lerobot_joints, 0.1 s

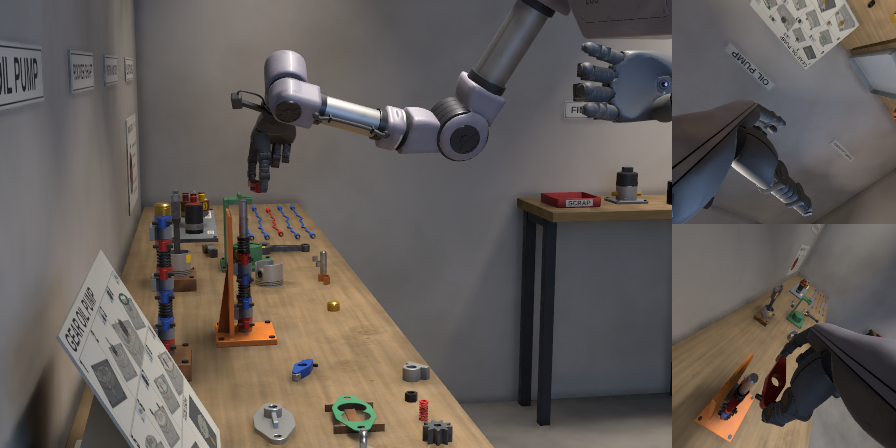R joints 18 21 88 -18 -101 88, 481 -517 293, 9 -1 -100, -11 -99 0, 51, tips 15 2 125, 24 90 126, 5 45 63, -12 43 55, -28 40 51. L joints -50 15 138 -90 -35 3, 294 366 472, 49 86 12, -87 49 6, 96, tips 15 12 123, 26 -105 124, 5 -106 125, -16 -106 122, -40 -102 103. Torso joints 689. Base. Camera 912 1210 504, -31 -94 -16, -95 32 0
{"right_j1.pos": 17.5, "right_j2.pos": 20.8, "right_j3.pos": 87.7, "right_j4.pos": -17.9, "right_j5.pos": -101.3, "right_j6.pos": 88.0, "right_grip.pos": 53, "right_thumb_x.pos": 14.5, "right_thumb_y.pos": 2.0, "right_thumb_z.pos": 124.7, "right_index_x.pos": 24.4, "right_index_y.pos": 89.8, "right_index_z.pos": 125.6, "right_middle_x.pos": 5.0, "right_middle_y.pos": 45.2, "right_middle_z.pos": 62.8, "right_ring_x.pos": -11.8, "right_ring_y.pos": 43.3, "right_ring_z.pos": 55.4, "right_little_x.pos": -27.8, "right_little_y.pos": 40.4, "right_little_z.pos": 50.9, "left_j1.pos": -50.1, "left_j2.pos": 15.1, "left_j3.pos": 138.1, "left_j4.pos": -90.4, "left_j5.pos": -35.2, "left_j6.pos": 2.7, "left_grip.pos": 100, "left_thumb_x.pos": 15.0, "left_thumb_y.pos": 12.0, "left_thumb_z.pos": 123.1, "left_index_x.pos": 25.9, "left_index_y.pos": -105.4, "left_index_z.pos": 124.4, "left_middle_x.pos": 5.0, "left_middle_y.pos": -106.2, "left_middle_z.pos": 125.3, "left_ring_x.pos": -16.1, "left_ring_y.pos": -106.4, "left_ring_z.pos": 121.7, "left_little_x.pos": -39.7, "left_little_y.pos": -102.0, "left_little_z.pos": 103.2, "t1.pos": 688.7, "forward.pos": 0.0, "left.pos": 0.0, "turn_left.pos": 0.0}

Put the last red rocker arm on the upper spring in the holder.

{"right_j1.pos": 21.1, "right_j2.pos": 19.5, "right_j3.pos": 81.9, "right_j4.pos": -19.5, "right_j5.pos": -99.5, "right_j6.pos": 88.9, "right_grip.pos": 37, "right_thumb_x.pos": 17.4, "right_thumb_y.pos": 19.9, "right_thumb_z.pos": 124.7, "right_index_x.pos": 23.0, "right_index_y.pos": 72.9, "right_index_z.pos": 125.3, "right_middle_x.pos": 5.0, "right_middle_y.pos": 45.3, "right_middle_z.pos": 62.8, "right_ring_x.pos": -11.7, "right_ring_y.pos": 42.8, "right_ring_z.pos": 55.7, "right_little_x.pos": -27.6, "right_little_y.pos": 40.5, "right_little_z.pos": 50.9, "left_j1.pos": -50.1, "left_j2.pos": 15.0, "left_j3.pos": 138.1, "left_j4.pos": -90.4, "left_j5.pos": -35.2, "left_j6.pos": 2.7, "left_grip.pos": 100, "left_thumb_x.pos": 15.0, "left_thumb_y.pos": 12.0, "left_thumb_z.pos": 123.1, "left_index_x.pos": 25.9, "left_index_y.pos": -105.4, "left_index_z.pos": 124.4, "left_middle_x.pos": 5.0, "left_middle_y.pos": -106.2, "left_middle_z.pos": 125.3, "left_ring_x.pos": -16.1, "left_ring_y.pos": -106.4, "left_ring_z.pos": 121.7, "left_little_x.pos": -39.7, "left_little_y.pos": -102.0, "left_little_z.pos": 103.2, "t1.pos": 688.7, "forward.pos": 0.0, "left.pos": 0.0, "turn_left.pos": 0.0}
